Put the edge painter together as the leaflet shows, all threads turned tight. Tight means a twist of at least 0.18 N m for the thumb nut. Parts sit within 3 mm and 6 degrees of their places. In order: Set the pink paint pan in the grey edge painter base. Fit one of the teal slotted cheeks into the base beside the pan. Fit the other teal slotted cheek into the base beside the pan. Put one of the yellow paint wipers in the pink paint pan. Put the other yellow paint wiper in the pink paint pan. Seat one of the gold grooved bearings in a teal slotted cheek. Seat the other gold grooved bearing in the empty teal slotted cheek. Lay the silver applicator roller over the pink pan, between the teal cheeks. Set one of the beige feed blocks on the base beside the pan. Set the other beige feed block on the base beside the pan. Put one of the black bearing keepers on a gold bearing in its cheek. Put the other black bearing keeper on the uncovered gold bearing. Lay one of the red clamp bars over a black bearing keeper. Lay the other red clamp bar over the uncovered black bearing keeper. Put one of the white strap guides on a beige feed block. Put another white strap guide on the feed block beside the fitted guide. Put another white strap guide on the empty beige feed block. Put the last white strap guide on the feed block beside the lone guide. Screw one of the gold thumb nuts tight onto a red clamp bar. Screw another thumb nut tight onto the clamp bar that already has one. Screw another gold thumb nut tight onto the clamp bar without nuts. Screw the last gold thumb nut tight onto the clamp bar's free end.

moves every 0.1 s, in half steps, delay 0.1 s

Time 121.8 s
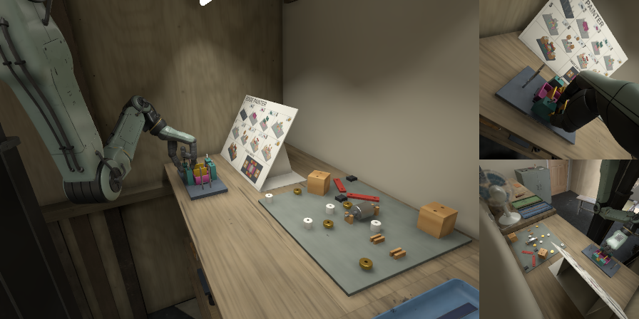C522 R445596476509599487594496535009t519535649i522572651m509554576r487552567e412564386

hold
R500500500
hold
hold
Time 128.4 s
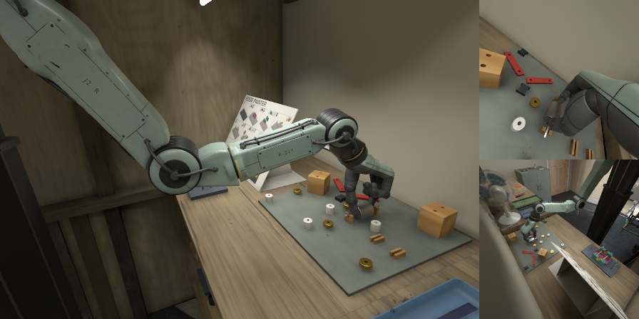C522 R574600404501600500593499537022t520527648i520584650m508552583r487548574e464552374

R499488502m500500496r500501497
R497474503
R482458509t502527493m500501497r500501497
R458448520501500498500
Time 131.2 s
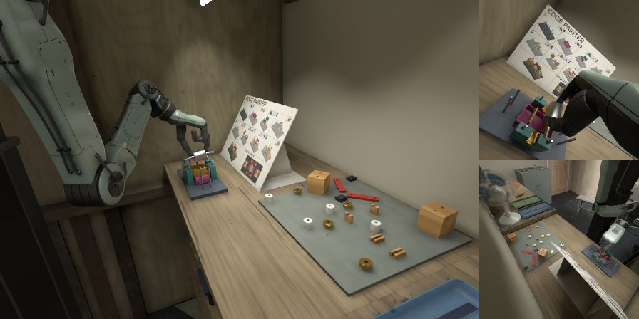C522 R455583479511599504592488538023t519527648i520584650m508554576r487552567e414565383

R497538503
R498522499
R498510499
R500502500
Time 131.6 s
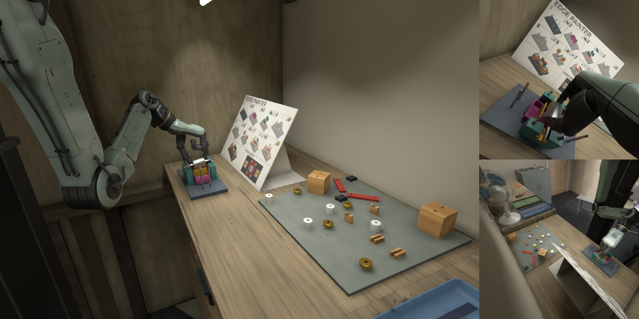C522 R454588479511599504592489538023t519527648i520584650m508554576r487552567e414565381

hold
hold
hold
R498500499501502498500
R498500499502504494500t504528492
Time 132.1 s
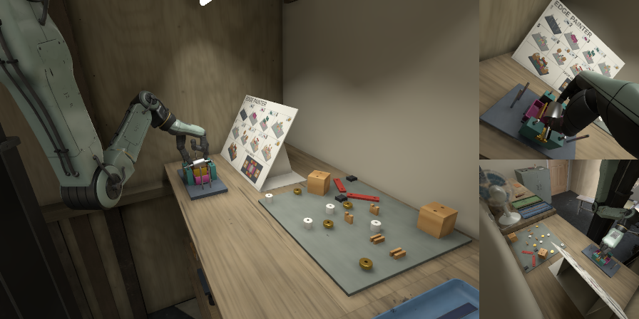C522 R454589480511599504592489538023t519527648i520584650m508554576r487552567e414565381

R498502499504502495500
R501506498
R501510498500502500500
R498506499
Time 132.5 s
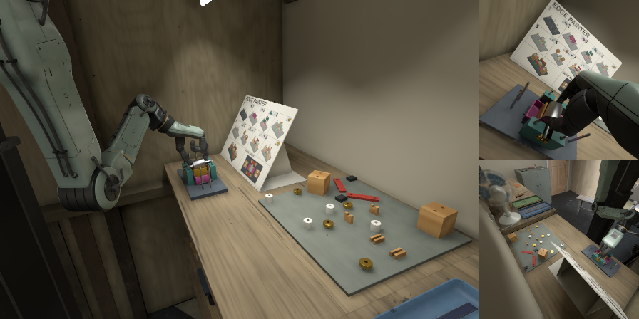C522 R454590479513599505592486536023t520527648i520584650m508554576r487552567e413565380

R498502499499500504500
R502502501493500515500
R508506502491500520500
R507506504496500513500
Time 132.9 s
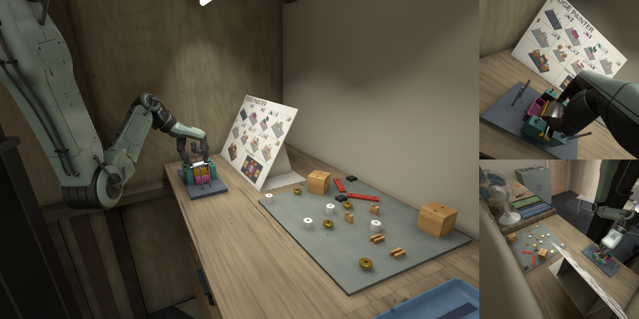C522 R454591479504600502593495537023t520527648i520584650m508554576r487552567e414565383

R504506501
R501506498
R501508498
R500508500t502527493
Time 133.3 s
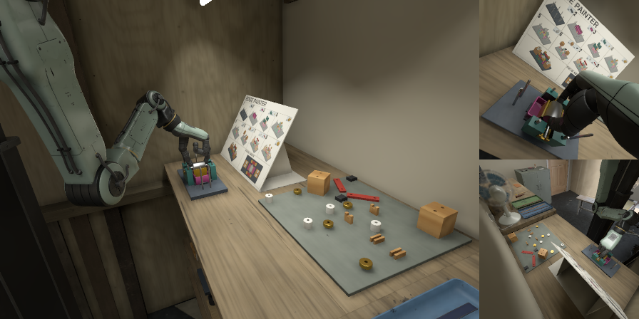C522 R455592480502600501593498536022t520528648i520584650m508554576r487552567e415564384

R500508500
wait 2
R501506498t502519496i503479495
R501502498t501506499i501494499
Rt500499500i500501500
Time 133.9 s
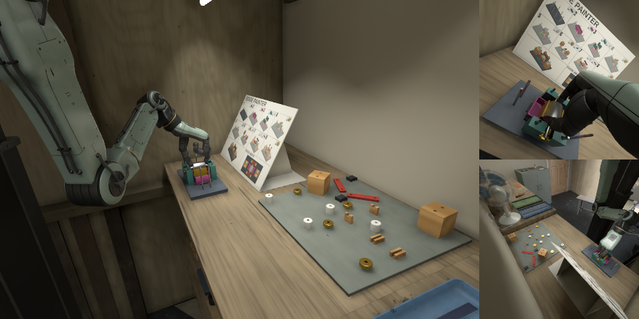C522 R455592480502600501593498536023t520528648i520584650m508554576r487552567e415564384

hold
Rt500499500i500501500
Rt500499500
Rt500497500i500502500
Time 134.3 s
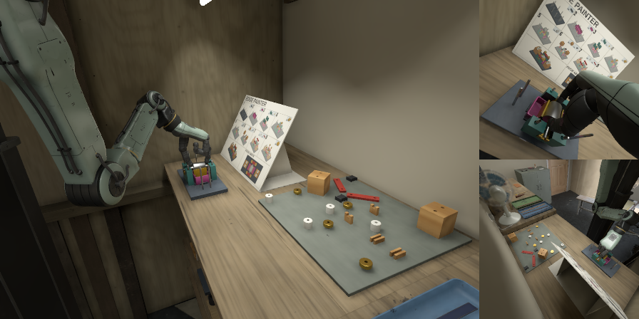C522 R455592479502600501593497536026t520526648i520587651m508554576r487552567e415564384

Rt500495500i500504500
Rt500495500
Rt500498500m500499503r500499503
Ri500500499m500499507r500498506
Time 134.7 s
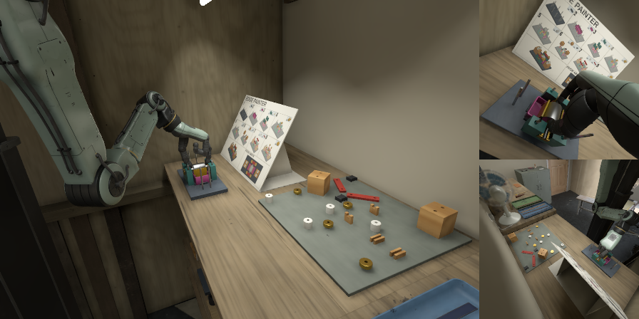C522 R455592480503600501593497536032t519521648i520591651m508554576r487552567e415565384

Rt500501500i500499499m500500507r500499506
R500498500m500500507r500499507
R500494500m500499506r500499506
R500492500m499499505r500498505
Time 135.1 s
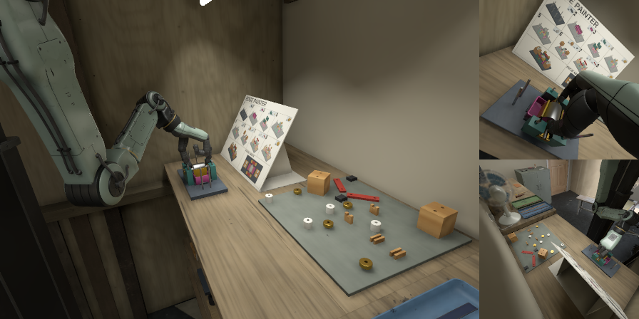C522 R455592480503600501593497536031t520522648i520590650m508553585r487550575e415564384

R500492500r500499503
R500492500m500500502
R500494500
hold
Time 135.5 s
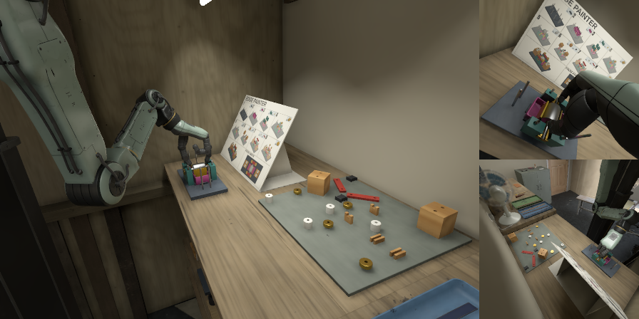C522 R455590480503600501593497536030t520522648i520590650m508552589r487549579e415564384

hold
R501488498t500497500i500503500
R508474496500502500500t500493500i500507500
R529466482501508503500t500490500i500510500
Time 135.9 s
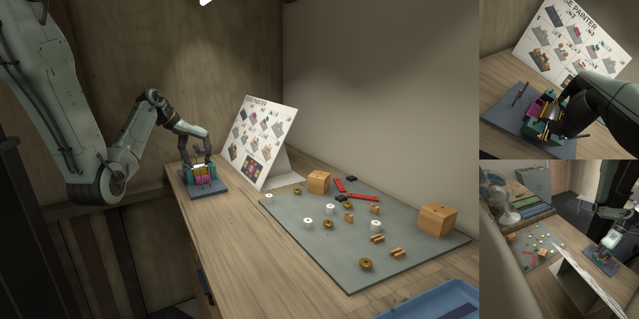C522 R455588479503600501593497536032t519521648i520592650m508553590r487549579e415564385

R555464467501514503500
R578470454503520503500
R592482444505526504500
R599490440506528502500
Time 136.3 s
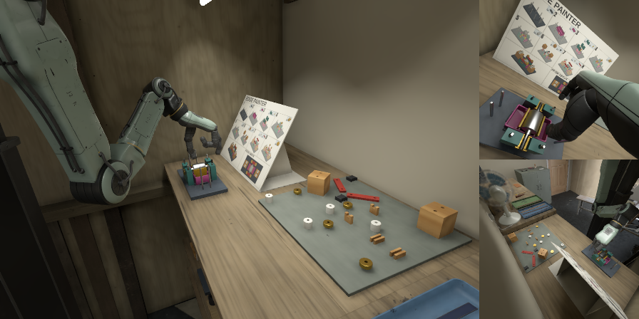C522 R466582473501600503596499527045t520512648i520600650m508553590r487549579e417564385

R599496440506528502500
R599498440506528502500
R599500440506528502500
R599500440506528500500
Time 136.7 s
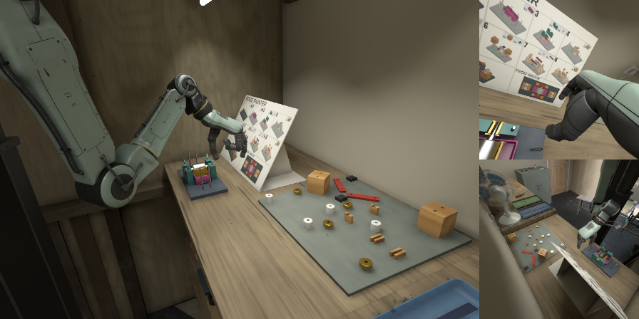C522 R490580458498600509600501503046t520512648i520600650m508553590r487549579e423564383

R600500438504528499500
R600500438504528499500
R599500440506528500500
R599500440507528498500
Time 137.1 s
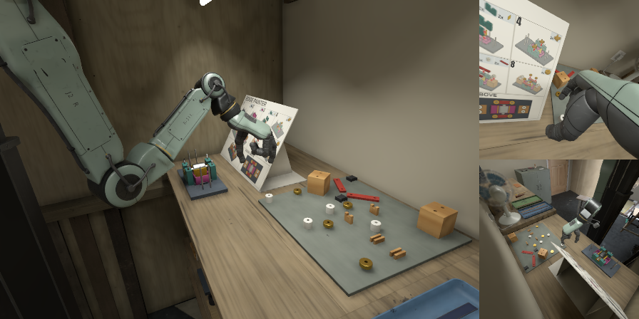C522 R513580444499599514598503482046t520512648i520600650m508553590r487549579e431563383

R597500439505530497500
R597500439505528497500
R599500440505528497500
R599500440505528497500
